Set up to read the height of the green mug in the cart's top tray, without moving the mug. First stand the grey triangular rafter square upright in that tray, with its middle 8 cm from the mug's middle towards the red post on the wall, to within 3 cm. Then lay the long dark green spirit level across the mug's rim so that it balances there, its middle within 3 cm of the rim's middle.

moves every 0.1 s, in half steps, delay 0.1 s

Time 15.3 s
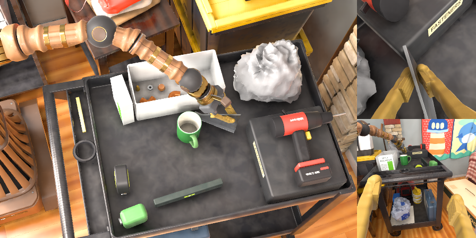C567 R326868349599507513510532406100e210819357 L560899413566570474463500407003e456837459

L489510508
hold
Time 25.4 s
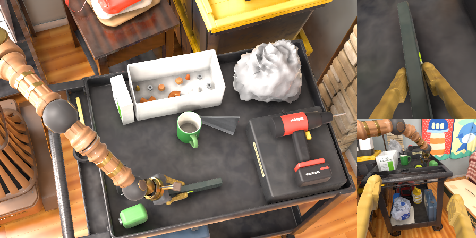C567 R326868349599506513510532406100e210819357 L521917359567572517525500403019e432837392

hold
hold
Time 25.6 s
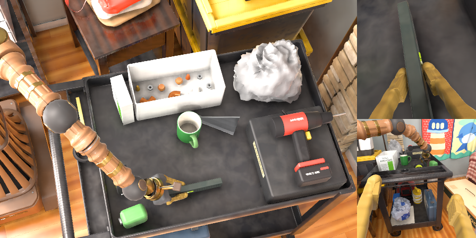C567 R326868349599506513510532406100e210819357 L521917359567572517525500403019e432837392

L494496504
hold
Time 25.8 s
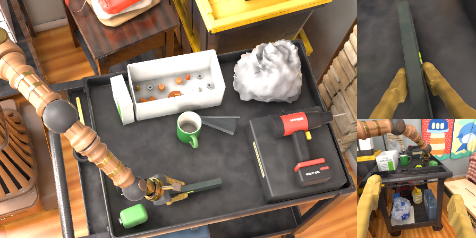C567 R326868349599506513510532406100e210819357 L521917358567572517525500403019e432837392

hold
hold
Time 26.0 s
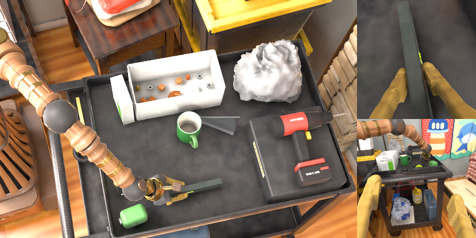C567 R326868349599506513510532406100e210819357 L521917358567572517525500403019e432837392

L493474505
L494450508
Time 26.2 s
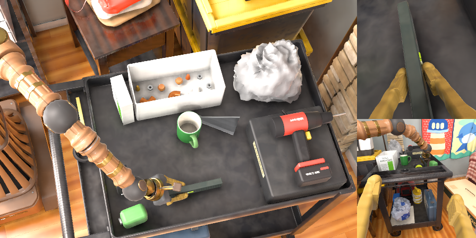C567 R326868349599506513510532406100e210819357 L521917358567572517525500403019e432837392

L494414522498504499500
L494392539500506500500
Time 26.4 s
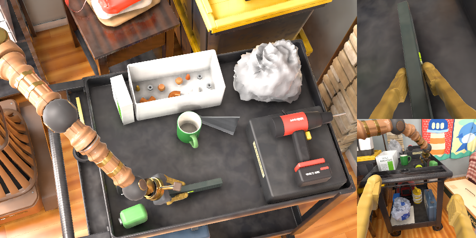C567 R326868349599506513510532406100e210819357 L521914358567572517524500403019e431832393

L497386565501512498500
L499392589501518498500
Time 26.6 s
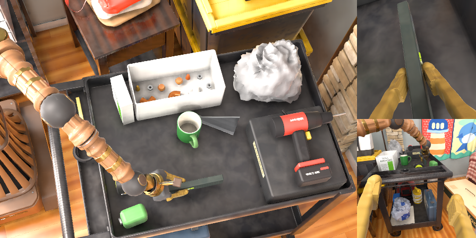C567 R326868349599506513510533406100e210819357 L521908360567572516523500403019e431827394

L499410611501522498500
L499424626500524500500
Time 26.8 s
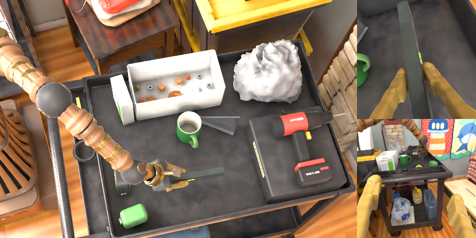C567 R326868349599506513510532406100e210819357 L521899366568572513519500402019e430816398

R498498504500500500500 L498440637500526500500
L498452641500526500500
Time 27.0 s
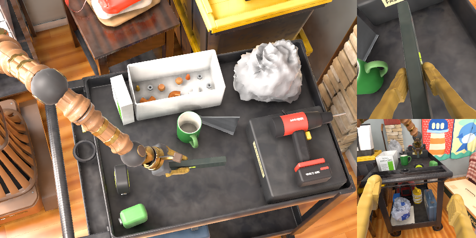C567 R326868349599506513510532406100e211819357 L521893375569572508512500401019e428807403

L496462645500528500500
L495472642502528501500
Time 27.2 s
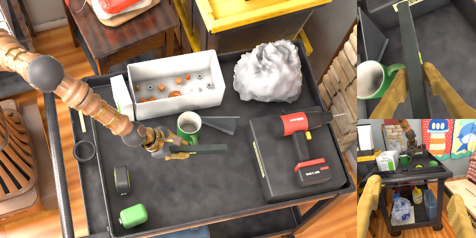C567 R326868349599506513511533406100e211819357 L521888388570572502503499400019e426798409

L495488633502524501500
L496504614502520501500
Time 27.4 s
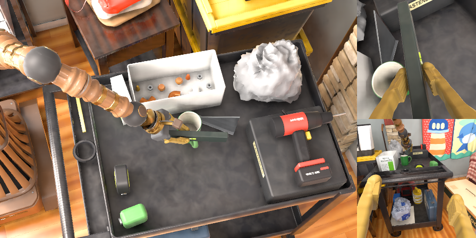C567 R326868349599506513511533406100e211819357 L521885399570572496495500400019e425795412

L495510578500514500500
L497508543
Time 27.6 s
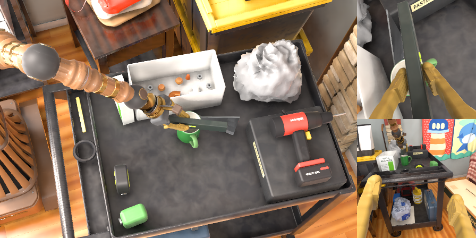C567 R326868349599506513511533406100e211819357 L522885407569572493490500401019e425797410

hold
hold
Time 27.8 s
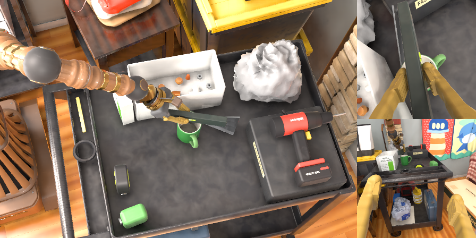C567 R326868349599506513511533406100e211819357 L521886410569572491487500401019e425797410

hold
hold
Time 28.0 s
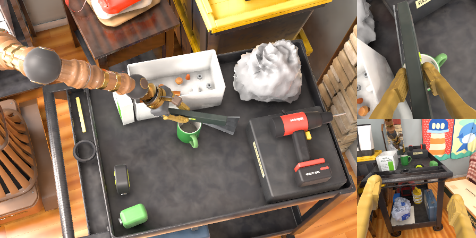C567 R326868349599506513511533406100e211819357 L521886411569572491487500401019e425797410

hold
hold
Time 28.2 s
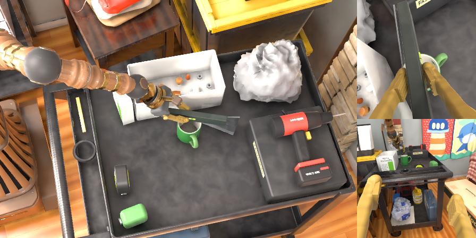C567 R326868349599506513511533406100e211819357 L521886411569572491487500401019e425797410

L496502505
hold
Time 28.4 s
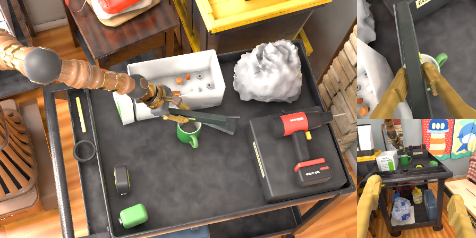C567 R326868349599506513511533406100e211819357 L521886411569572491487500401019e425797410

hold
hold
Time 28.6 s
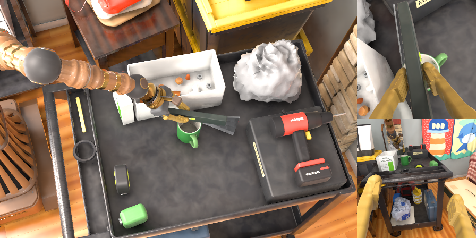C567 R326868349599506513511533406100e211819357 L521886411569572491487500401019e425797410

L496514503
L496528503
